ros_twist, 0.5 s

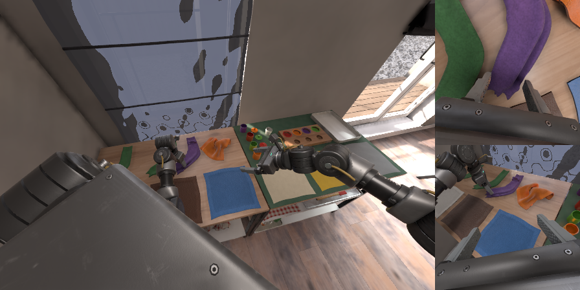R 509 147 969, 0 79 -62, 100 0 0, 110. L 412 513 764, 18 1 -98, 15 -99 2, 62. Base. Head 34 49. Camera 115 44 1500, 54 37 -75, 56 -83 0

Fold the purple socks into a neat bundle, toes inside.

right_twist: {linear: {x: 0.000, y: 0.000, z: 0.000}, angular: {x: 0.00, y: 0.00, z: 0.00}}
right_gripper: {position: 0.110}
left_twist: {linear: {x: -0.007, y: 0.004, z: 0.000}, angular: {x: -0.06, y: 0.08, z: 0.61}}
left_gripper: {position: 0.059}
cmd_vel: {linear: {x: 0.000, y: 0.000}, angular: {z: 0.000}}
head: {pan: 0.00, tilt: 0.00}
